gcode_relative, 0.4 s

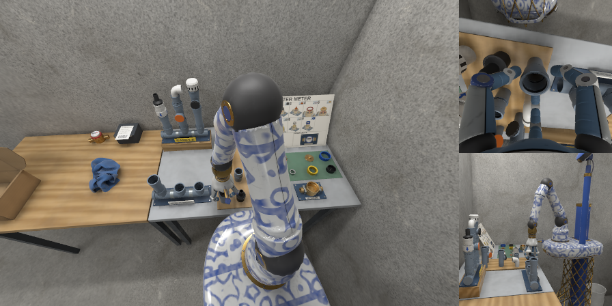R 350 76 76, 0 0 -100, 51 86 0, 56, tips 0 -35 146, 32 18 147, -31 18 147. Base. Camera 13 133 796, 60 -15 -78, -24 -97 0

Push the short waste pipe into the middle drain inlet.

G91 G1 X0.4 Y-0.7 Z-7.8 A0.0 B0.0 C0.0 S25.2
M100 (thumb) 0.0 17.6 -5.7
M100 (index) -21.4 -13.1 -9.7
M100 (middle) 21.2 -12.6 -9.7
